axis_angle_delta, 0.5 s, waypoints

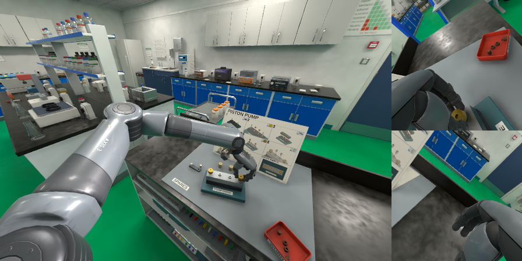R 489 -415 223, 0 1 -100, 97 -22 0, 56, tips 17 11 124, 27 83 125, 6 83 124, -16 83 121. L 568 6 109, -1 9 -100, -12 99 9, 15, tips 17 -29 123, 25 -59 124, 6 -61 124, -13 -42 56. Base. Camera 132 36 584, 78 34 -52, 40 -92 0

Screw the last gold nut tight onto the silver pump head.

right position: 0.0 0.0 -0.1; rotation: 0.47 0.87 0.14 0.1; gripper: 5.6; thumb: 0.0 0.0 0.0; index: 0.0 0.0 0.0; middle: 0.0 0.0 0.0; ring: 0.0 0.0 0.0
left position: -0.2 0.3 0.2; rotation: 0.01 -0.01 -1.00 59.8; gripper: 0.1; thumb: 0.1 -1.7 -0.5; index: -0.1 0.9 -0.3; middle: 0.0 0.8 -0.4; ring: 0.0 0.0 0.0
base: 0.0 0.0 0.0
